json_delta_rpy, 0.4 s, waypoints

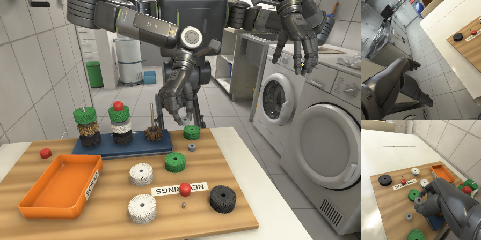R 531 -137 136, 27 19 -94, 57 -82 0, 10, tips 15 28 124, 15 63 126, 7 44 63, -10 42 56, -22 42 51. L 481 184 259, 0 0 -100, -100 0 0, 96, tips 15 12 123, 21 -106 124, 4 -106 125, -13 -107 122, -28 -104 102. Base. Camera 1025 -252 421, -85 18 -49, 20 98 1

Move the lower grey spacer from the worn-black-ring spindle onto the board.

{"right": {"position": {"x": 39.6, "y": 49.2, "z": -68.2}, "rotation": {"roll": 0.1, "pitch": -0.3, "yaw": 0.0}, "grip": 0.00, "thumb": {"thumb_x": 1.3, "thumb_y": 14.2, "thumb_z": -3.8}, "index": {"index_x": 2.1, "index_y": -13.7, "index_z": -4.6}, "middle": {"middle_x": -0.1, "middle_y": 0.0, "middle_z": -0.1}, "ring": {"ring_x": -0.2, "ring_y": 0.2, "ring_z": -0.1}, "little": {"little_x": 0.4, "little_y": 0.0, "little_z": -0.2}}, "left": {"position": {"x": -0.1, "y": 0.6, "z": -0.1}}, "base": {"forward": 0.0, "left": -0.1, "turn_left": 0.0}}
